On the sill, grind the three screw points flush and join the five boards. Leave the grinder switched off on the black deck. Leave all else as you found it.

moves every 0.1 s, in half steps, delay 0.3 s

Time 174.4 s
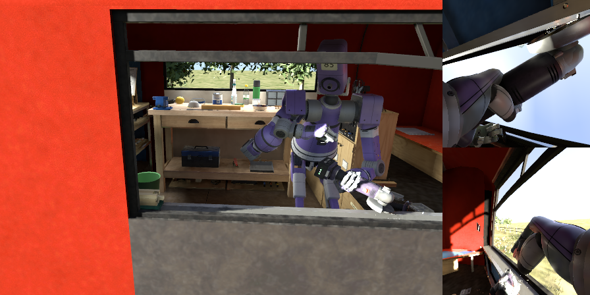C516 R620571541584554507543443430000t521544580i518548625m506543574r490540566e540602607 L646606533513413452557466575000t519459617i523432622m504470596r492470595e710630620

hold
L500494500
L500494500
L498494499
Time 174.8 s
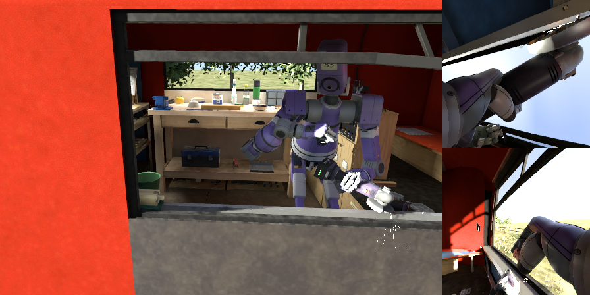C516 R620571541584554507543443430000t521544580i518548625m506543574r490540566e540602607 L646606533512413452557466575000t519459617i523432622m504470596r492470595e710630620

hold
hold
hold
hold
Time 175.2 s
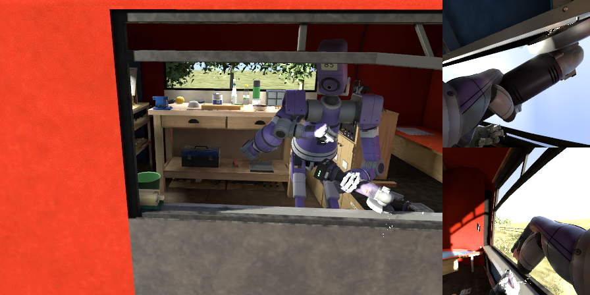C516 R620571541584554507543443430000t521544580i518548625m506543574r490540566e540602607 L646607533512413452556466575000t518459617i523432622m504470596r492470595e710630620

L500492500
hold
hold
L499492497
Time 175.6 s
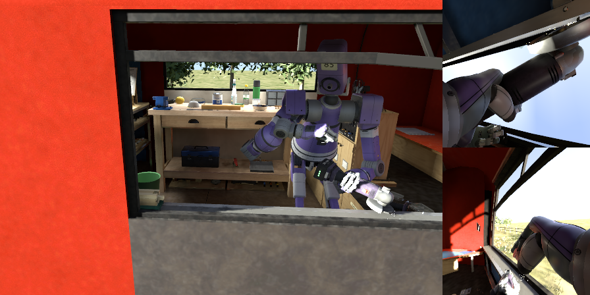C516 R620571541584554507543443430000t521544580i518548625m506543574r490540566e540602607 L646607533512413452556466575000t518459617i523432622m504470596r492470595e710630620

hold
hold
hold
L498492499
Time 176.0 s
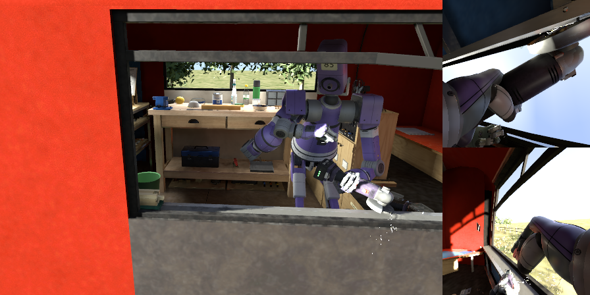C516 R620571541584554507543443430000t521544580i518548625m506543574r490540566e540602607 L645607533512413452556466575000t518459617i523432622m504470596r492470595e710630620

hold
hold
hold
hold
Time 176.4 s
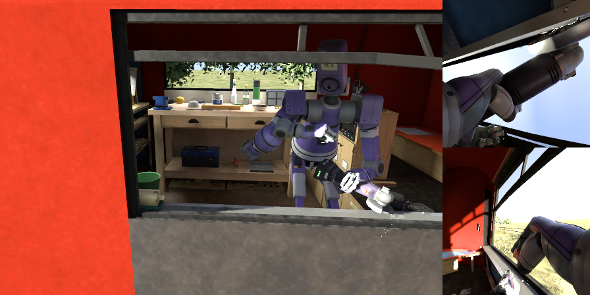C516 R620571541584554507543443430000t521544580i518548625m506543574r490540566e540602607 L645607533512413452556466575000t518459617i523432622m504470596r492470595e710630620

hold
hold
hold
hold
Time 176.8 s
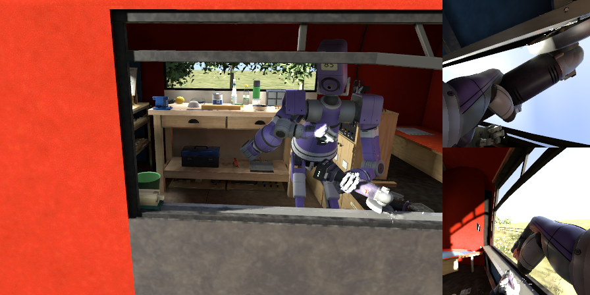C516 R620571541584554507543443430000t521544580i518548625m506543574r490540566e540602607 L645607533511413452556466575000t518459617i523432622m504470596r492470595e710630620

hold
hold
hold
hold
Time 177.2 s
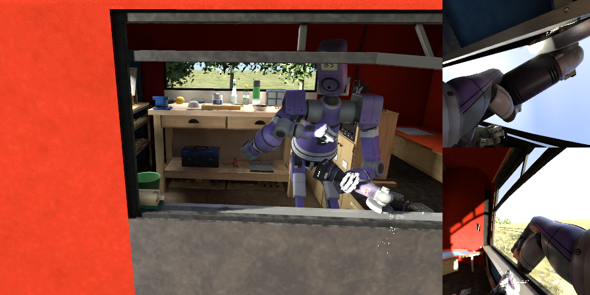C516 R620571541584554507543443430000t521544580i518548625m506543574r490540566e540602607 L645607533512413452556466575000t518459617i523432622m504470596r492470595e710630620

hold
hold
hold
hold
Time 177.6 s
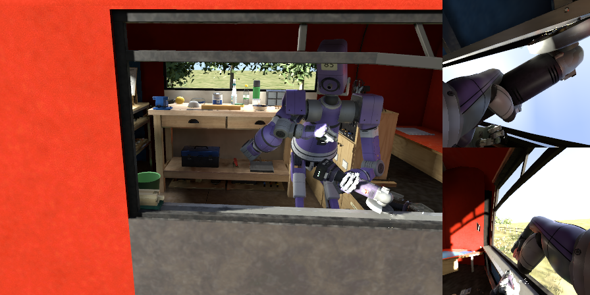C516 R620571541584554507543443430000t521544580i518548625m506543574r490540566e540602607 L645607533512413452556466575000t518459617i523432622m504470596r492470595e710630620

hold
hold
L498492499
hold
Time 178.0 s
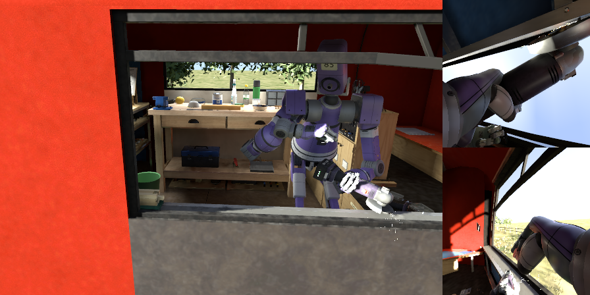C516 R620571541584554507543443430000t521544580i518548625m506543574r490540566e540602607 L645607533512413452556466575000t518459617i523432622m504470596r492470595e710630620

hold
hold
hold
hold
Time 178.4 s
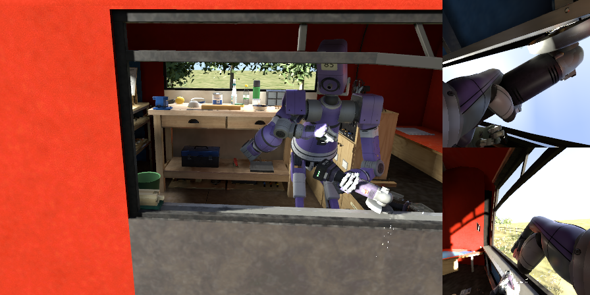C516 R620571541584554507543443430000t521544580i518548625m506543574r490540566e540602607 L645607534512413452556466575000t518459617i523432622m504470596r492470595e709630620

hold
hold
hold
hold
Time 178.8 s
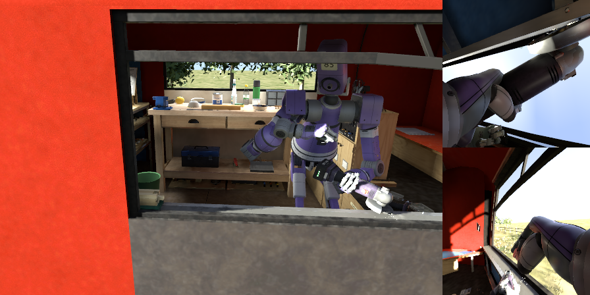C516 R620571541584554507543443430000t521544580i518548625m506543574r490540566e540602607 L645607533512413452556466575000t518459617i523432622m504470596r492470595e709630620

L498490499
hold
hold
hold
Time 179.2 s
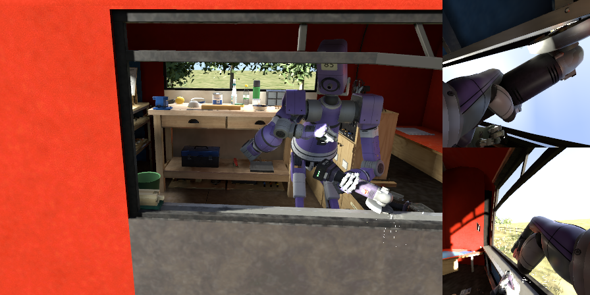C516 R620571541584554507543443430000t521544580i518548625m506543574r490540566e540602607 L645607533512413452556466575000t518459617i523432622m504470596r492470595e709630620

hold
hold
hold
hold
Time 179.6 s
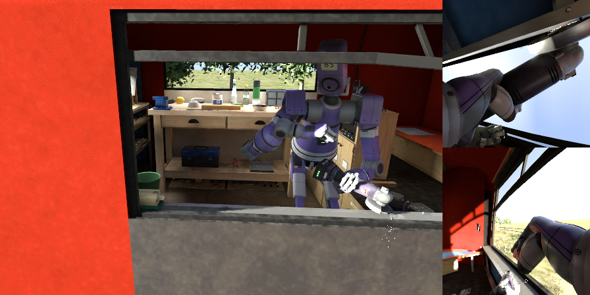C516 R620571541584554507543443430000t521544580i518548625m506543574r490540566e540602607 L645607534512413452556466575000t518459617i523432622m504470596r492470595e709630620

hold
L498492499
hold
hold
